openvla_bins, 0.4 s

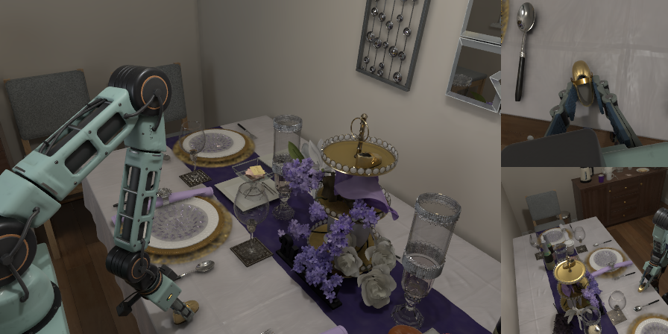R -177 367 1054, 27 61 75, 78 32 -54, 30. Camera 875, 0 -87 -50

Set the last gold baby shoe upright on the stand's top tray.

142 75 110 120 131 136 48
